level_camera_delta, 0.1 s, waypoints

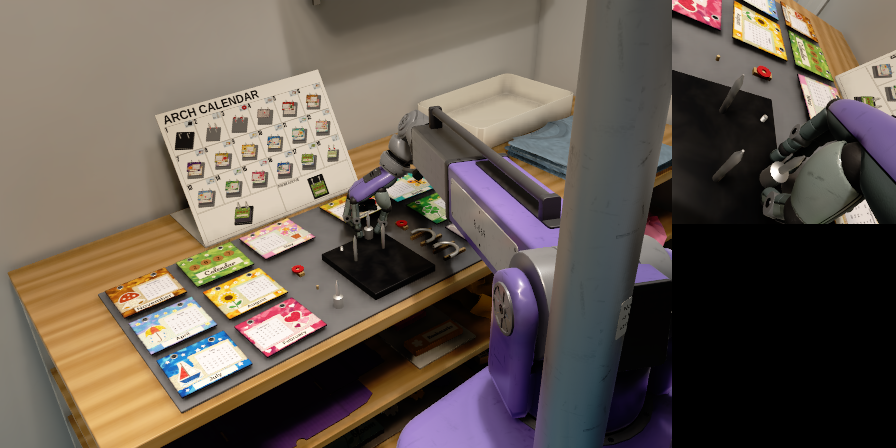R 21 741 1221, 0 100 -5, -100 0 -10, 23, tips 15 29 122, 24 67 123, 6 66 123, -8 31 78, -18 32 70. Base. Camera 785, -3 51 86, 100 6 0

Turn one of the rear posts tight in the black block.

R502494497506500500501t500499500i500500500m500500500r500500499l501500500 B500500500
